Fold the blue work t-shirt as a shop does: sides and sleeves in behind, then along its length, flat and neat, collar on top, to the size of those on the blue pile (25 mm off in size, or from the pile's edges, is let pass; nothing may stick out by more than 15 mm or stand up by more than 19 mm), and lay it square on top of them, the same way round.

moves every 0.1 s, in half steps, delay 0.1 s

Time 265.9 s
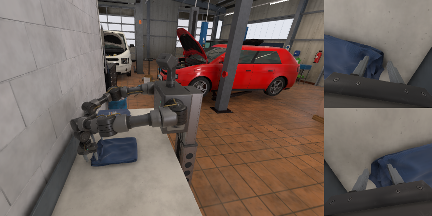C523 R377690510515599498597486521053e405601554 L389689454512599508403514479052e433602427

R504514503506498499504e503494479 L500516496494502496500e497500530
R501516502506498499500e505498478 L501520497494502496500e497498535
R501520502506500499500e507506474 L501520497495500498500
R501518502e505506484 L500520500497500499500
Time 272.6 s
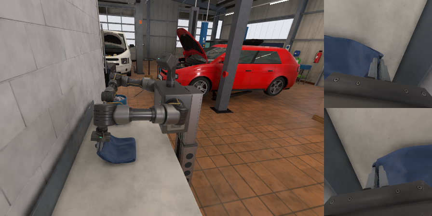C523 R391667514477597495595523521007e404576573 L402667456477597495405477479006e439575408

R514464502499500512500e511454495 L512464503496500511500e506454508
R508478503499500507500e505476496 L507478501499500507500e507466510
R503490501 L504490500499500503500
L500496500
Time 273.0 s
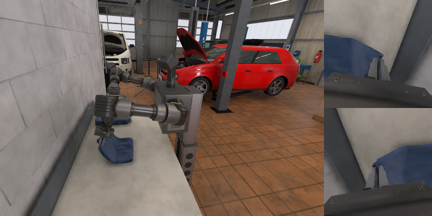C523 R394659515469595493593532520007e406566573 L406658457469595493408468480006e440565410

hold
hold
hold
hold
hold
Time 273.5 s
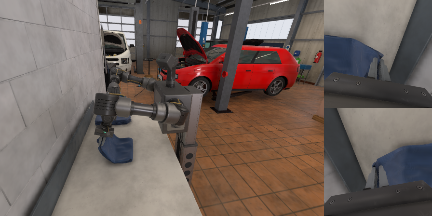C523 R394659515469595493593532520007e406566573 L405658457469595493407468480006e440565410

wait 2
R502494499500500504500 L502494499500500504500
R504484500499500507500 L504486500499500507500
R507470501497500512500 L510472502497500512500
R512458501495500518500e514452488 L512460503495500518500e509452518
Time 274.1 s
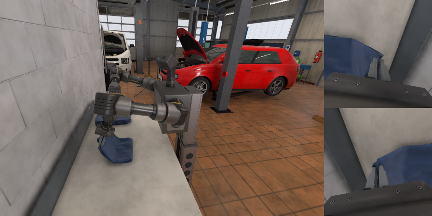C523 R395657515466594493592535520007e406565572 L406657457466594492408465480006e441564410

R514446502494500525500e523430473 L515448504494500525500e513432531
R517440503495500527500e528426466 L515442504495500527500e516428537
R516442501494500525500e531428463 L517444503494502525500e518432540
R513450500497500521500e534432461 L514452502494500521500e518436547
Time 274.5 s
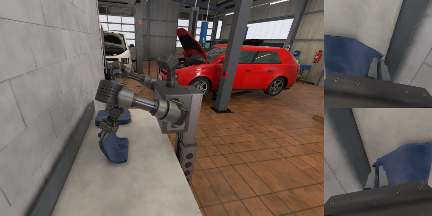C523 R398645516449585489583552518007e412550567 L409645458449585489416448482006e444550417

R507464501499502516500e529450468 L508464503496500515500e512452539
R505478502498502510500e517472480 L505478502498500510500e510472524
R501490502
hold
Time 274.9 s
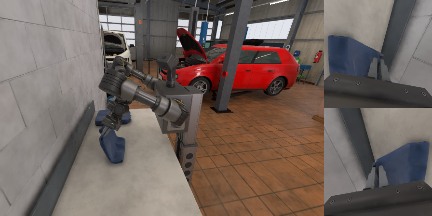C523 R399640516442581488579559517007e415543562 L411640458443581488421441483006e446543422

hold
hold
hold
R502498499 L500498500
R502492499e499494498 L500492500e499494503
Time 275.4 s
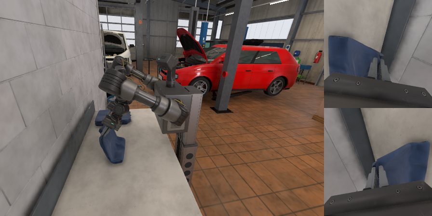C523 R399640516442581488579559516007e416543562 L411640458443581488421441483006e446543422

R500482500e499482498 L500482500e499482503
R500468500e500468500 L500468500e499468503
R501456502e503456501 L503456501e501458502
R501444502e504448505 L503444501e504448500
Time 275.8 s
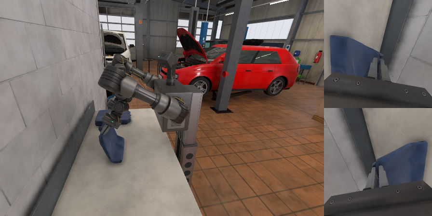C523 R399635516442581488579559517007e416539562 L410635458443581488421441483006e446539422

R501446502e504448503 L502444499e504448498
R502450499e501452502 L500450500e502452499
R499454498e500454500 L500454500e501456502
R499454498e500456500 L500456500e499456503
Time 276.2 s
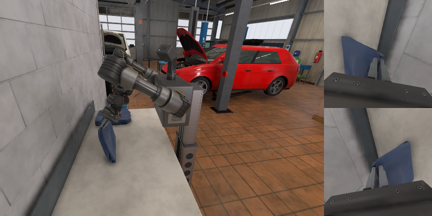C523 R399623516442581488579559517007e416527563 L411623458443581488421441483006e447527422

R500456500e499456498 L500456500e499456503
R503456501e499456498 L500456500e499456503
R503454501e500454500 L500454500e499456503
R500454500e500454500 L500452500e498456501
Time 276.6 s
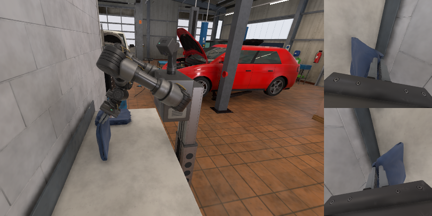C523 R399615516442581488579559517007e416520563 L410615458443581488421441483006e447520422

R500452500e500452500 L500452500e498454501
R500454500e499454498 L500454500e499454503
R500458500e499456498 L502458499e497456504
R500466500e496462493 L503466501e494462505
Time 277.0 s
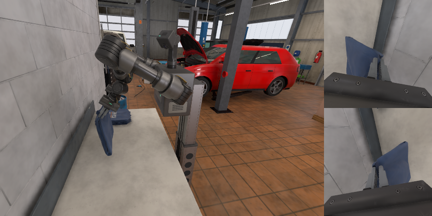C523 R399605516442581488579559517007e416508563 L410605458443581488421441483006e447508422

R501478502e497476495 L501478502e494478505
hold
R500498500 L499498498
hold
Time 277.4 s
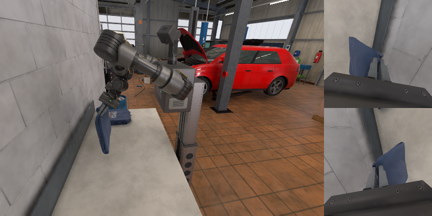C523 R399602516443581488579559517007e416505562 L410602458443581488421442483006e446505422

hold
hold
hold
hold
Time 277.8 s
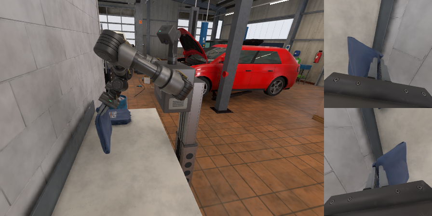C523 R399602516442581488579559517007e416505562 L411602458443581488421441483006e446505422

hold
hold
hold
hold
hold
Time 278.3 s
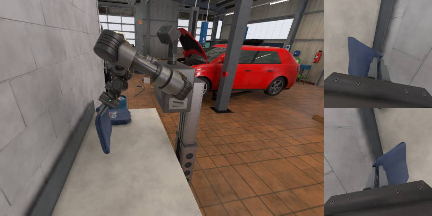C523 R399602516442581488579559517007e416505562 L411602458443581488421441483006e446505422

hold
hold
hold
hold
hold
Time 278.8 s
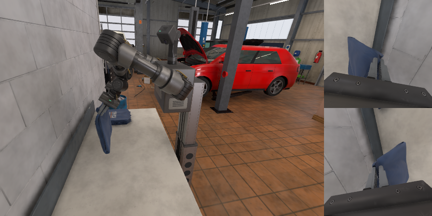C523 R399602516442581488579559517007e416505562 L410602458443581488421441483006e446505422

hold
B498500497
B492500488
B483500473
L504496505499500503500 B474501458
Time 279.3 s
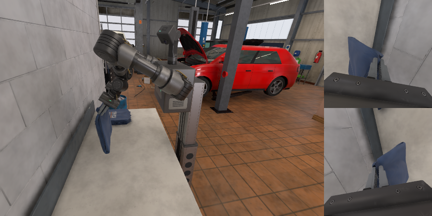C523 R400602517443581489580559516007e418505564 L410603459443581489420442484006e446505423

R509496509 L509494509 B466502444
R510496511499500503500 B459502435
B455503430
L503498501 B452503425
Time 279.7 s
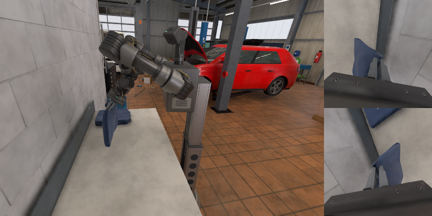C523 R419602543441581499581559502007e448505587 L419602484441581498419441498006e448505444

B452503424
B455503430
B458503433
B464502443
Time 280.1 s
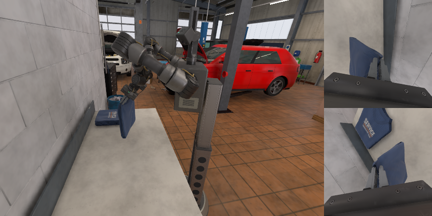C523 R444602565442581510579559486007e477505601 L434602507442581510421441513006e453505461

L496500497 B472502457
B481501472
R491500495 L492502493 B491501486
R490502494 L492504493 B498501494
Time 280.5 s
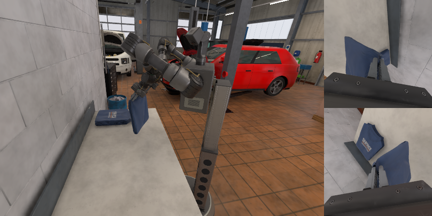C523 R467602578443580518576560475007e503505610 L448602523443580518424440525006e460505474

B501501490
B500501479
L503498505 B500501468
B500501459
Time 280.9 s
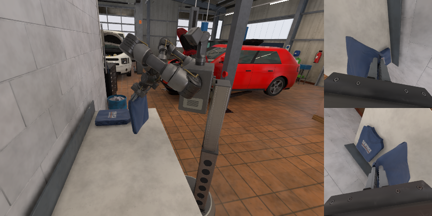C523 R467602581445581521576559472007e508505613 L446603526445581521424441527006e458505480

R507496505 B500501452
R502498504 B500501444
L498500501 B500501438
B500501431
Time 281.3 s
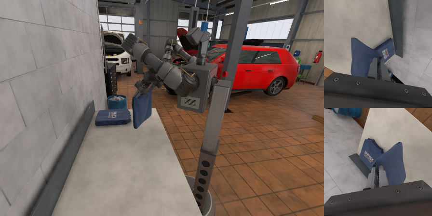C523 R480602597448581529571559462007e526505622 L452602546448581528429441538006e455505499

R503500501 B500501426
B500501422
B500501419
B501501417
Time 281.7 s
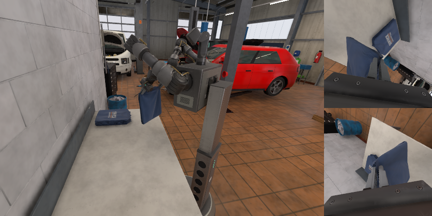C523 R499602614455581538562559449007e545505629 L461602569454581538438441551006e455505519

B501501417
B501501416
B500501418
L502498499500502500500 B501501420
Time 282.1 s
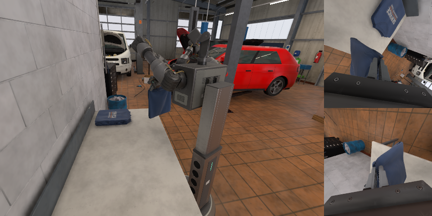C523 R530602631466581549546559434007e583505633 L481602598466581549454441566006e464505555

B501501424
B501501430
B500501435
L496500497 B501501442
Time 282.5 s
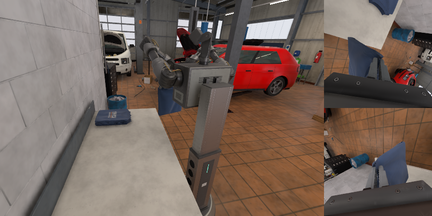C523 R558602638478581555530559425007e609505628 L503602616478581555470441575006e475505577

L498500496 B501501450
R497498499 B501501457
B501501466
B501501477
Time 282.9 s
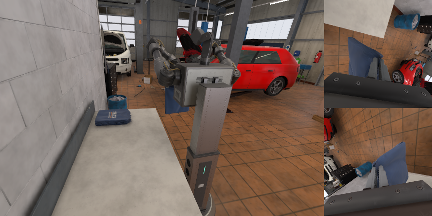C523 R576602639486581558520559422007e624505623 L519602625486581557481441578006e485505589

R496500497 L496500497 B500501485
R495500498 L495500498500498500500 B501501494
B506501500
L497498499500500500500 B514501501
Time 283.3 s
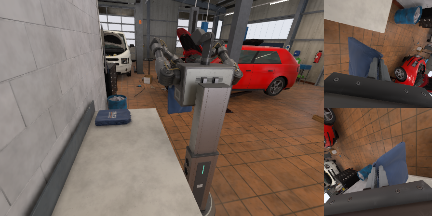C523 R580602639488580558517559421007e625505623 L523602627487581558483441579006e487505592

B523501497
B531501493
B539500489
B546500488
